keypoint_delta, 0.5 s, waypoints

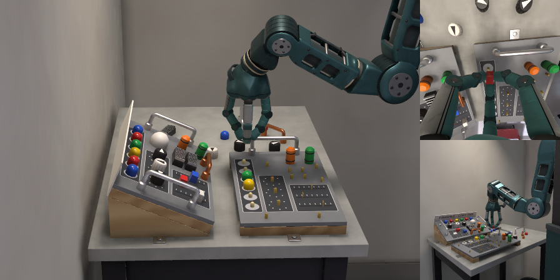R 84 593 1394, 0 100 0, 84 0 -54, 13, tips 0 -15 152, 13 7 151, -12 7 151. Base. Camera 1546, 0 40 92, 100 -1 0

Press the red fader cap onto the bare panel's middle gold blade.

R561511392511501492491500507t500508496i491494495m507496496 B500500500
